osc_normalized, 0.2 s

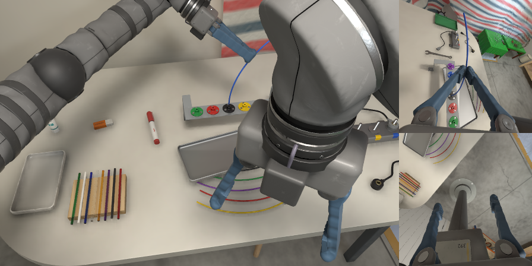R 327 -94 1165, 0 0 -100, 5 -100 0, 124. L 759 121 1075, 16 -81 -56, -87 -38 31, 0. Camera 141 -109 1510, 57 35 -74, 51 -86 -2

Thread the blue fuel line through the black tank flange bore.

[0.000, 0.000, 0.000, 0.000, 0.000, 0.000, -1.00, 0.006, 0.003, 0.000, -0.006, 0.014, 0.014, 1.00]
